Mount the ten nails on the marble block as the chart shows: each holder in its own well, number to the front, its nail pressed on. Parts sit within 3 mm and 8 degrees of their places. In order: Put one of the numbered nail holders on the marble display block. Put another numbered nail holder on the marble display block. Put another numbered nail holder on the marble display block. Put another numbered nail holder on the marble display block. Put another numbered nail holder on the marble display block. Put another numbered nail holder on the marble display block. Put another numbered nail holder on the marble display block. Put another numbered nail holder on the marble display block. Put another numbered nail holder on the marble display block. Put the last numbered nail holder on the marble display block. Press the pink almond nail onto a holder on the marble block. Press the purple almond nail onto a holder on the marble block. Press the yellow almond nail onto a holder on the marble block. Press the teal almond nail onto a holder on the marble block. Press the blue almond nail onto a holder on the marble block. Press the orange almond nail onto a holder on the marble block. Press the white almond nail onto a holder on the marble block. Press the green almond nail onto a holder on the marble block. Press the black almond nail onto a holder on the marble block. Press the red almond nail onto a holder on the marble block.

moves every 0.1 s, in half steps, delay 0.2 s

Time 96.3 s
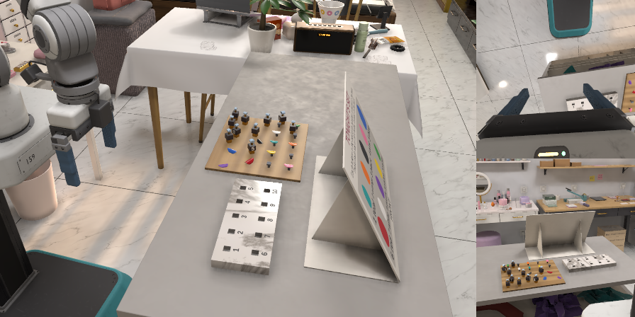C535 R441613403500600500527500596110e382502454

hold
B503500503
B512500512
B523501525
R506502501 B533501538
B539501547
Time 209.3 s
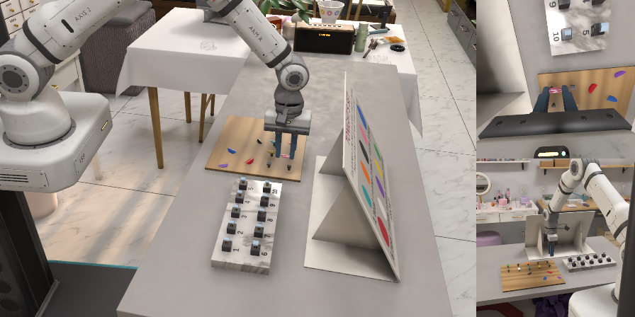C535 R533659478500600500402500519025e465536475

R416500404499496502500
R421502411
R436506427499498502500
R453508447
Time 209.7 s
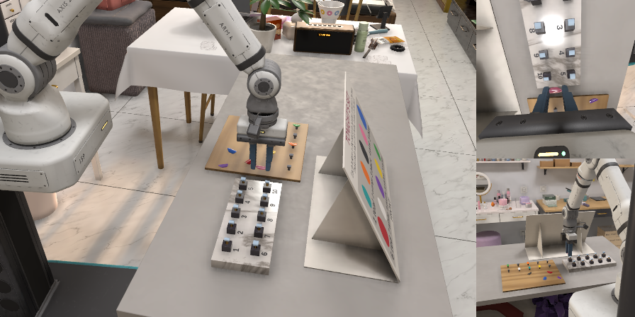C535 R516656459501600500401501517025e456526464

R471508468
R487506485
R496506496
hold
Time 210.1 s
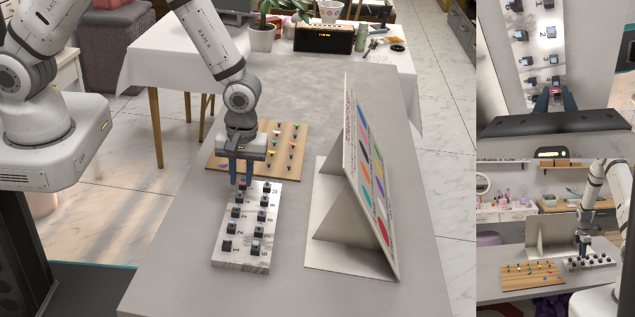C535 R506658447500600500401500516025e452523458

hold
hold
R500508500500498500500
R500516500
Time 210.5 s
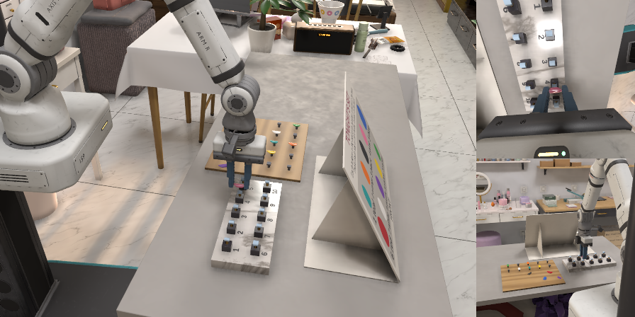C535 R505658446500600500401500516025e452524457

R500520500
R500518500
R500516500
R500514500
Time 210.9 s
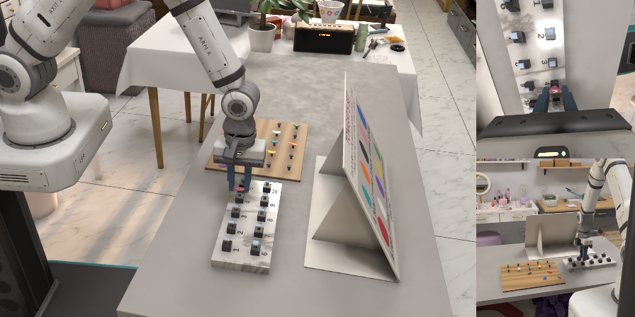C535 R505662446500600500401500515025e454525457

R500512500
R500518500
R500522500
R498524499
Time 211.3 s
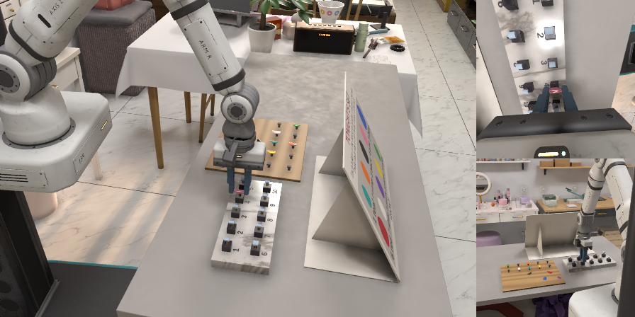C535 R505663446500600500401500515025e455526457

hold
hold
R500512500
R500502500500500500510
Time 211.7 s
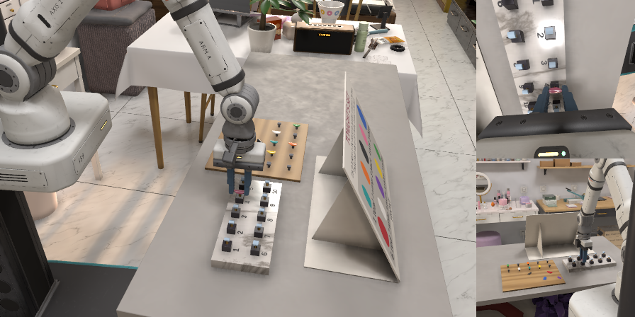C535 R505663446500600500401500515025e455527457

R500500500500500500509
hold
hold
R500498500
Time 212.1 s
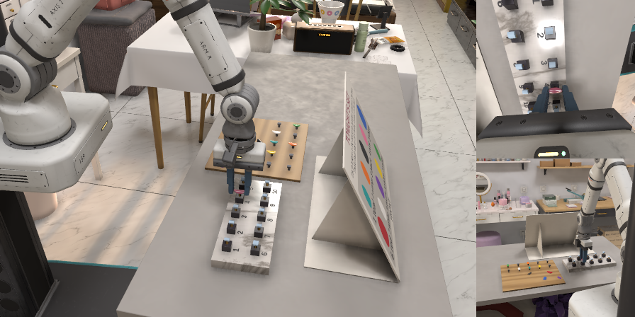C535 R505663446500600500401500515031e455526457

hold
hold
hold
R499490502
R496480509
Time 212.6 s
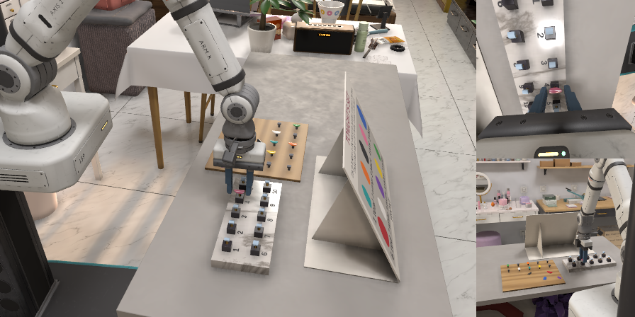C535 R505663446500600500401500515034e455526457

R488468541500498500500
R479464577500494500504
R470472613500480500500
R464490630500470500500
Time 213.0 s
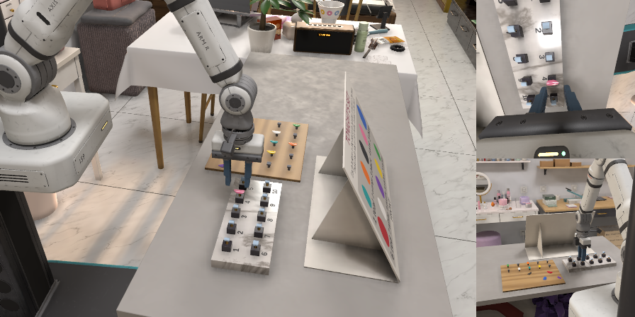C535 R504659452500600500401500514034e452524459

R463510631502462501500
R466524622502460501500
R476540589502462501500
R485550553500470500500
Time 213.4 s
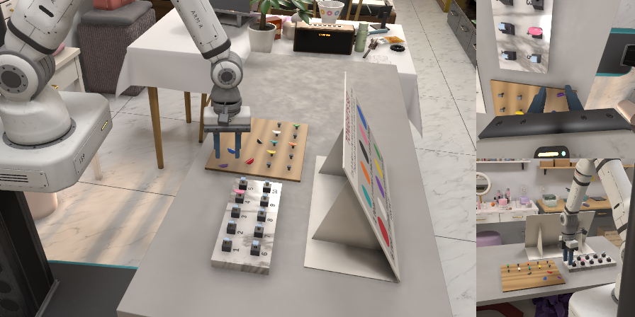C535 R497657477500600500400500493038e448519473

R495542522500484500500
R498524508502494501500
R500510500
R501504498
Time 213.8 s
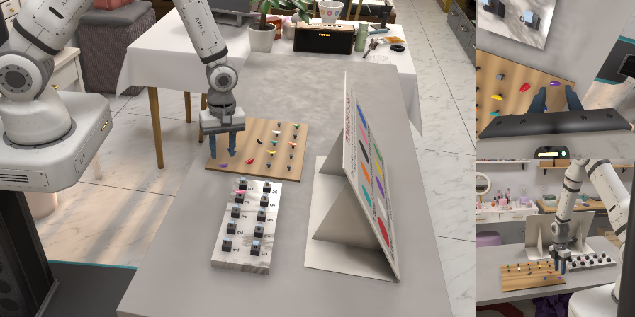C535 R494666487500600500403500476038e452523481

hold
hold
hold
R500508500500498500500
R500518500
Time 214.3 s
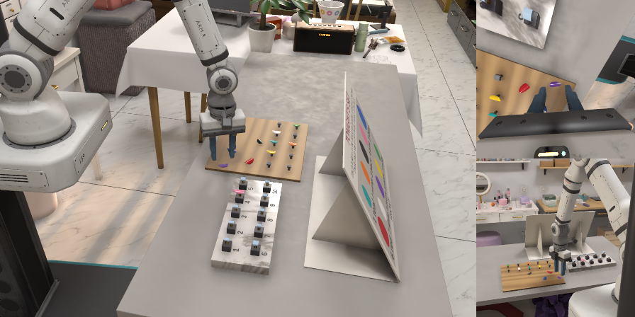C535 R494667487500600500403500475038e453524481

R501526498
R501530498
R500524500
R500516500
